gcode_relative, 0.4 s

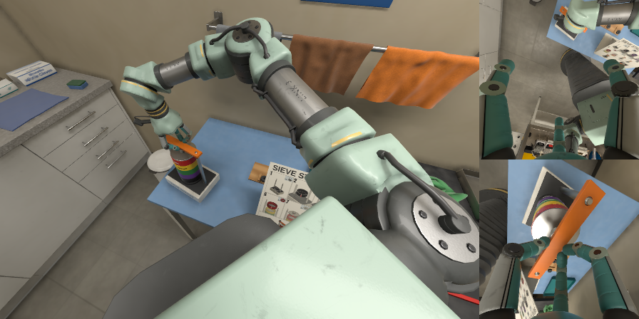R 574 -91 1071, 5 -17 -98, 45 -88 18, 18, tips 0 -25 148, 7 11 142, -8 10 143. L 478 70 1532, 0 0 -100, 0 -100 0, 142, tips 0 82 147, 71 -41 147, -71 -41 147. Base. Head -32 52. Camera 91 -40 1530, 52 -33 -79, -53 -85 0

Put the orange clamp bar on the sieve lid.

T1 G91 G1 X-0.8 Y0.1 Z-7.5 A0.0 B0.0 C0.0 S3.6
